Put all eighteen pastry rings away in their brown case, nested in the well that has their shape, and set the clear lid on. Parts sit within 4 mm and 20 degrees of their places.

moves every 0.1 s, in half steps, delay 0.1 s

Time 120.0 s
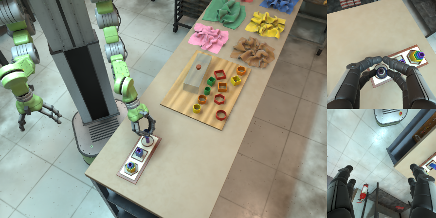C555 R374740409504599489598499522126t518426647i518574647m482574647r482426647e349714480 L482778416535584458423500436000t518509643i518494643m482482646r482519646e440743514

hold
L502500502
hold
hold
hold
hold
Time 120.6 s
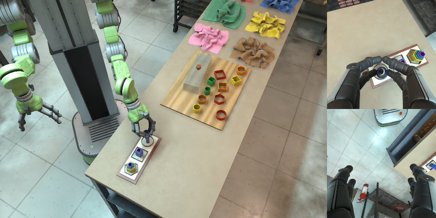C555 R374740409504599489598499522126t518426647i518574647m482574647r482426647e349714480 L482779416535584458423500436000t518509643i518494643m482482646r482519646e440744515

hold
L502500504
hold
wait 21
L500502504
L500506504
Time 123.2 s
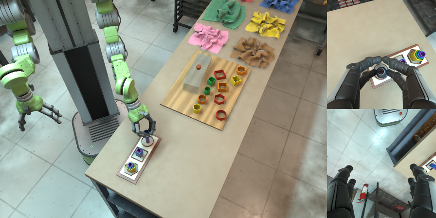C555 R374740409504599489598499522126t518426647i518574647m482574647r482426647e349714480 L482779416534584458423499436000t518509643i518494643m482482646r482519646e440744515

L500512504
L500518504
L500524504
L498530502
L498530502498500500500
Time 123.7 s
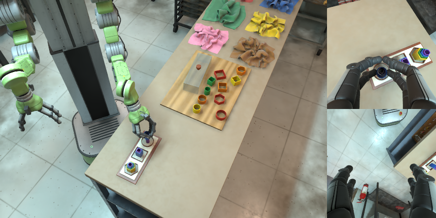C555 R374740409504599489598499522126t518426647i518574647m482574647r482426647e349714480 L482785417534584458423500436000t518509643i518494643m482482646r482519646e440745516

L498530502
L500532504
L500530502
L500522502
L498512502
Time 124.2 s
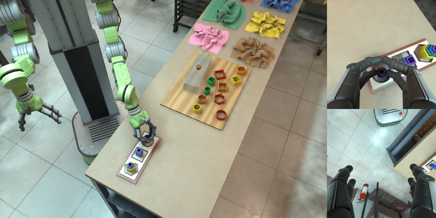C555 R374740409504599489598499522126t518426647i518574647m482574647r482426647e349714480 L482792417535584457423499436000t518509643i518494643m482482646r482519646e439746517

L498504502t500504501i500496501m500508497r500491497
Lt500510503i500488503m500499500r500499499
Lt500514503i500483504m500494500r500505500
Lt500511502i500486503m500494500r500505500
Lm500494501r500505501
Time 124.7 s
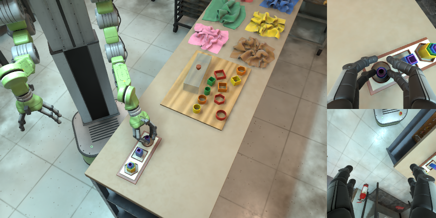C555 R374740409504599489598499522126t518426647i518574647m482574647r482426647e349714480 L482793417535584457423499436027t518522646i518479646m482478646r482523646e439746518

Lm500497500r500502500
Lm500499500
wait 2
L502474504
L505448507
L520430522502498500500
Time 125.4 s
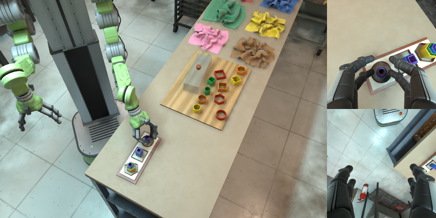C555 R374740409504599489598499522126t518426647i518574647m482574647r482426647e349713480 L482790417535583457423499436032t518524646i518476647m482475646r482524646e439745518

L538430541504498502500t500503500i500497500m500497500r500503500
L557450563504498502500t500504500i500496500r500504500
L574472577504496504500r500503500
L583490586506496505500
L585498588506496505500
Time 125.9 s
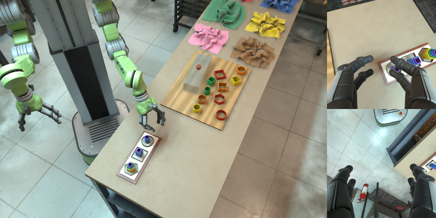C555 R374740409504599489598499522126t518426647i518574647m482574647r482426647e349713480 L495778431533585460424499435039t518528646i518473647m482473646r482528646e441744523

L583502588506496503500
L581502586506496503500
L581502586508496503500
Re500498498 L581502588506494503500e522504502
L583502588506494503500
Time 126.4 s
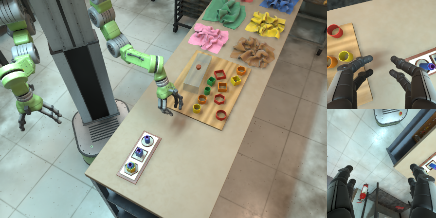C555 R374740409504599489598499522126t518426647i518574647m482574647r482426647e349713480 L517778453531588465426499432040t518528646i518472647m482472646r482528646e445744527

L581502586506496505500
L581504588506496505500
L581502588506496503500
L581502588508496503500
L581500586506496503500
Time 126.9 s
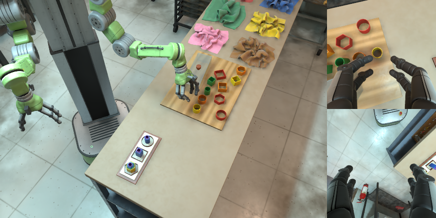C555 R374740409504599489598499522126t518426647i518574647m482574647r482426647e349713480 L538779475528591470429499430040t518528646i518472647m482472646r482528646e455742527

L581502586506496505500
L581502588506494505500
L581502588506494503500
L579506585506496503500
L572516579506496503500
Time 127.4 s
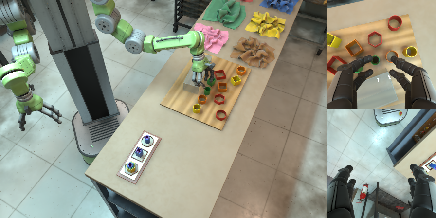C555 R374740409504599489598499522126t518426647i518574647m482574647r482426647e349713480 L559781498525593475431499427040t518528646i518472647m482472646r482528646e471737529

L559528565
L537536542504498500500
L518536522
L503524506
L498512502
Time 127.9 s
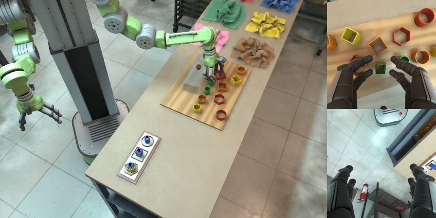C555 R374740409504599489598499522126t518426647i518574647m482574647r482426647e349713480 L571789510524595478432500426040t518528646i518472647m482472646r482528646e479735532

hold
hold
hold
hold
L498498500
hold
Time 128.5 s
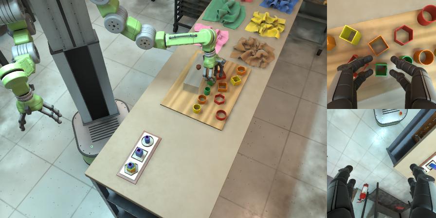C555 R374740409504599489598499522126t518426647i518574647m482574647r482426647e349713480 L571790510524595478433500426040t518528646i518472647m482472646r482528646e479735532

L496496498
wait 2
L498498502
hold
L498508502
L498522502
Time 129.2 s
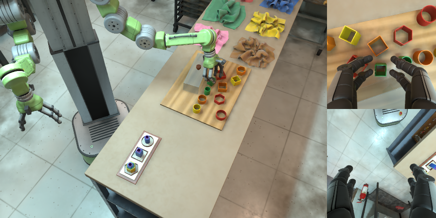C555 R374740409504599489598499522126t518426647i518574647m482574647r482426647e349713480 L571790510524595478433500426040t518528646i518472647m482472646r482528646e479735531

L498528502t500495500i500506500m500505500r500495500
L498518502t500489500i500511500m500511500r500489500
L498506502t500488500i500512500m500512500r500488500
Lt500499499i500502499m500502499r500497499
Lt500500499i500504498m500506497r500493497
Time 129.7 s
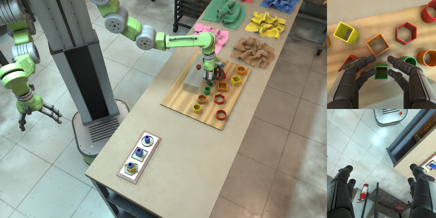C555 R374740409504599489598499522126t518426647i518574647m482574647r482426647e349713480 L571794510524595478433500426019t518517646i518482647m482478647r482523648e479736532

Lt500498498i500507496m500512495r500488495
Lt500495498i500508497m500513496r500487496
Lr500488496
hold
hold
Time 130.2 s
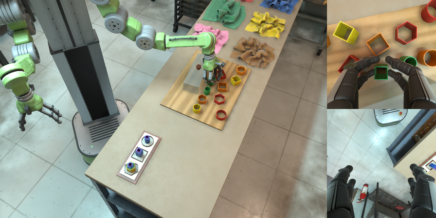C555 R374740409504599489598499522126t518426647i518574647m482574647r482426647e349713480 L571795510524595478433500426009t518515644i518489643m482478646r482522646e479736532

hold
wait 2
L498476502
L498450500
L494420495500502500500
Re500498498 L485408488500504500500e505490494
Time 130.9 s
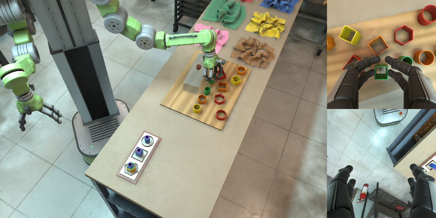C555 R374740409504599489598499522126t518426647i518574647m482574647r482426647e349713480 L570786509524595478432500427009t518515644i518490643m482478646r482522646e479734531

L469416468500512500500
L452436448500518500500
L435464430500524502500
L429482419500526502500
L423496415500528502500
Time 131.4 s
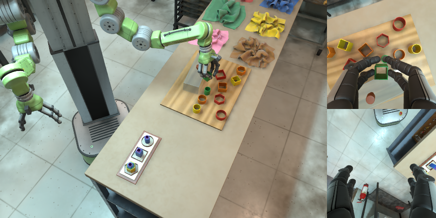C555 R374740409504599489598499522126t518426647i518574647m482574647r482426647e349713480 L558772495521595475421501438009t518515644i518490643m482478646r482522646e473735527

L423500415498528502500
L423502417498528502500
L421502417500528500500
L423500417500528500500
L423502417500530502500e476510481
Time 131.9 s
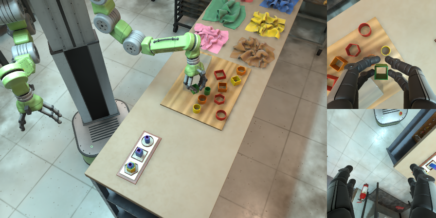C555 R374740409504599489598499522126t518426647i518574647m482574647r482426647e349713480 L538773473514595471409501459009t518515644i518490643m482478646r482522646e463737523

L425500417498528502500e478508479
L423502417498528502500e480506480
L423500419498528500500e482502478
L422502421500528500500e485500476
L423500419500528502500e489498473
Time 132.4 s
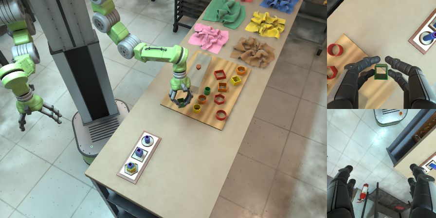C555 R374740409504599489598499522126t518426647i518574647m482574647r482426647e349713480 L519774452506595468401501483009t518515644i518490643m482478646r482522646e458738517

L423502419498528502500
L425502419498528502500
L425500419498528500500
L425500419500528500500
L425500419500528500500
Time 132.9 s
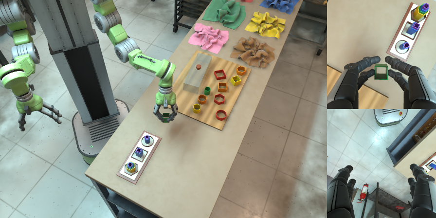C555 R374740409504599489598499522126t518426647i518574647m482574647r482426647e349713480 L499775430498595468400500508009t518515644i518490643m482478646r482522646e455737509

L424500421498528502500
L424500421498528502500
L424502421498528500500
L424502421498528500500
L430504428500526500500
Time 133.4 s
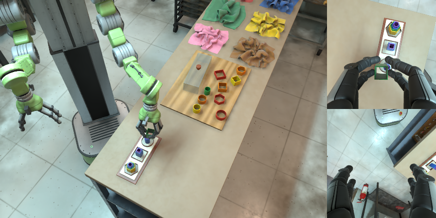C555 R374740409504599489598499522126t518426647i518574647m482574647r482426647e349713480 L480776409490595469406500533009t518515644i518490643m482478646r482522646e453733496

L439506437500522502500
L455512453498516502500
L471516471498510500500
L485514488498506500500
hold
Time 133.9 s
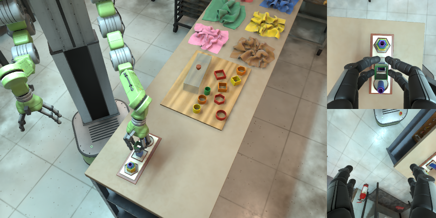C555 R374740409504599489598499522126t518426647i518574647m482574647r482426647e349713480 L469779397485595471411500545009t518515644i518490643m482478646r482522646e452729488

L502502504
hold
hold
hold
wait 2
L500498504
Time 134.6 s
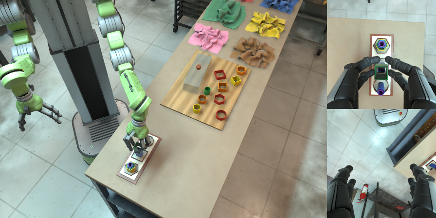C555 R374740409504599489598499522126t518426647i518574647m482574647r482426647e349713480 L469779397485594471411500545009t518515644i518490643m482478646r482522646e452729488

hold
hold
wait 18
L498506502
L498514502
L498520502
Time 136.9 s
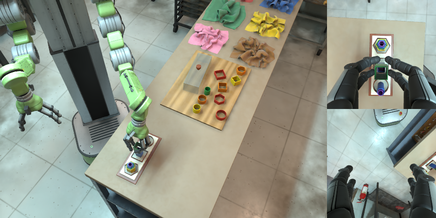C555 R374740409504599489598499522126t518426647i518574647m482574647r482426647e349713480 L469781398485595471411500545009t518515644i518490643m482478646r482522646e452730488

L498520502
L498522502
L500524502
L500526504
L500528504
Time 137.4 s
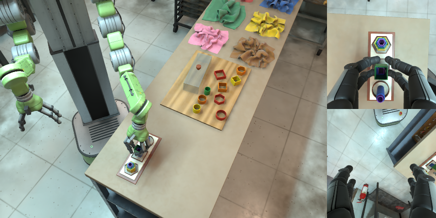C555 R374740409504599489598499522126t518426647i518574647m482574647r482426647e349713480 L469787398485595471411500545009t518515644i518490643m482478646r482522646e452731488

L498528502
L500526502
L500516500
L500510502
Lt500503501i500496501m500508498r500493498
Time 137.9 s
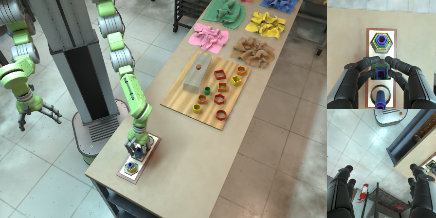C555 R374740409504599489598499522126t518426647i518574647m482574647r482426647e349713480 L469793397485594471411500545009t518515644i518490643m482478646r482522646e452732488

Lt500509502i500488503m500500499r500500499
Lt500512502i500484503m500495500r500505500
Lt500510502i500486503m500494501r500506501
Lm500495501r500506501
Lr500503501
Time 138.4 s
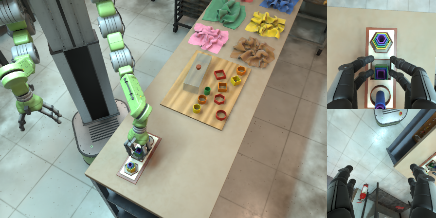C555 R374740409504599489598499522126t518426647i518574647m482574647r482426647e349713480 L469793398485595471411500545038t518527647i518473647m482472647r482528647e452732489

Li500499500m500499500
Lr500499500
Lm500501500
hold
L500494502
L502474504498498500500
L507452509498494500500
L523440525500486500500
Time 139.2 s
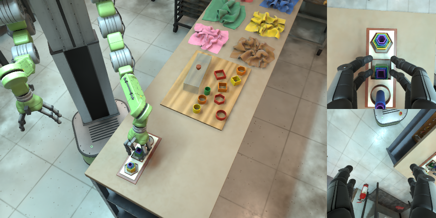C555 R374740409504599489598499522126t518426647i518574647m482574647r482426647e349713480 L469790398486594470410500544040t518528647i518472647m482472647r482528647e451732490

Re500498498 L541444543500478500500e507512527
L556462559498468500500
L567482568498462502500
L570496572498460502500
L572498573498460502500
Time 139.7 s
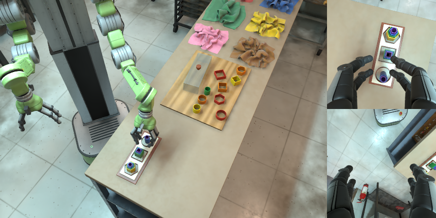C555 R374740409504599489598499522126t518426647i518574647m482574647r482426647e349713480 L483780410493594466402500520040t518528647i518472647m482472647r482528647e453737501

L570502572498460500500
L572502573498460500500
L570500572498460498500
L570500574498460498500
L570500574498458500500
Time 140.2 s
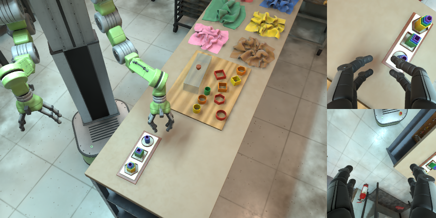C555 R374740409504599489598499522126t518426647i518574647m482574647r482426647e349713480 L501781429506593463401500485040t518528647i518472647m482472647r482528647e452740513

L570502574498458500500
L570500572498460498500
L570500574500460498500
L570500574500460498500
L568500574498460498500
